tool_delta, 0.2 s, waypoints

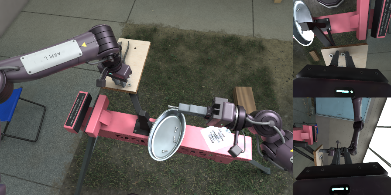R 69 509 248, -97 0 23, -5 -97 -22, 12. L -146 675 451, 3 100 6, -91 0 42, 20. Camera 878, -5 87 49, 100 6 0

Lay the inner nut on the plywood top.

R500500500500500500488 L501501504500500500507
